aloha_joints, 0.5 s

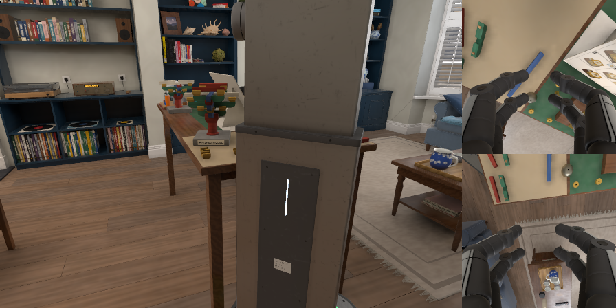R joints -18 74 16 22 121 147 97, 679 -4 1240, -1 0 -100, 75 67 -1, 43, tips 18 -29 147, 18 30 147, -18 29 147, -18 -29 147. L joints 9 -15 84 46 117 152 7, 498 264 1071, 0 0 -100, 20 98 0, 28, tips 18 22 147, 18 -22 147, -18 -22 147, -18 22 147. Torso joints 837. Base. Camera -746 -157 1158, 83 45 -33, 47 -88 -1
[0.157, -0.259, 1.458, 0.794, 2.039, 2.646, 0.115, 0.22, 0.018, 0.022, 0.147, 0.018, -0.022, 0.147, -0.018, -0.022, 0.147, -0.018, 0.022, 0.147, -0.314, 1.290, 0.284, 0.381, 2.105, 2.564, 1.692, 0.34, 0.018, -0.029, 0.147, 0.018, 0.030, 0.147, -0.018, 0.029, 0.147, -0.018, -0.029, 0.147, 0.837, 0.000, 0.000, 0.000]

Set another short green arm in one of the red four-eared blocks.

[-0.064, -0.429, 1.200, 1.118, 2.223, 2.413, 0.303, 0.23, 0.018, 0.022, 0.147, 0.018, -0.022, 0.147, -0.018, -0.022, 0.147, -0.018, 0.022, 0.147, -0.314, 1.290, 0.281, 0.383, 2.107, 2.562, 1.693, 0.34, 0.018, -0.030, 0.147, 0.018, 0.029, 0.147, -0.018, 0.029, 0.147, -0.018, -0.029, 0.147, 0.837, 0.000, 0.000, 0.000]
